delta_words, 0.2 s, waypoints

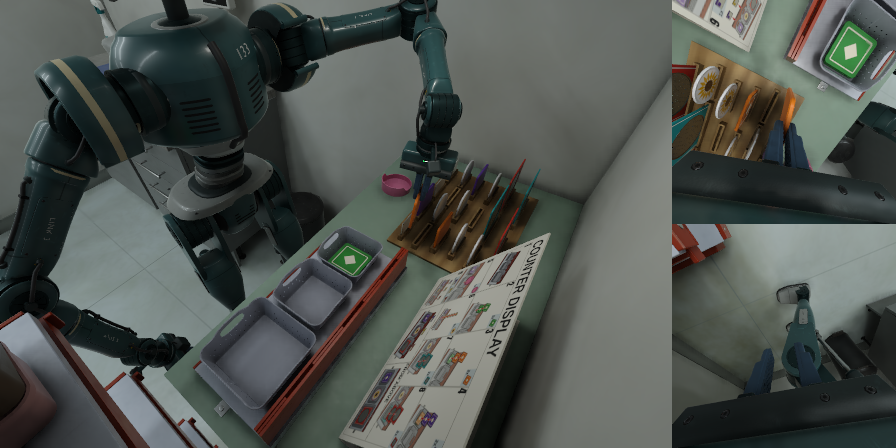R -446 944 404, 23 91 34, -71 -8 69, 30. L 183 512 600, -5 100 -1, -92 -4 40, 5. Base. Camera 1509, -2 71 70, 100 3 0

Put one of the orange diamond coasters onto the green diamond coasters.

R right 0 L left 22 down 1 near 8 ccw 9 tipleft 2 close 5 B500500500
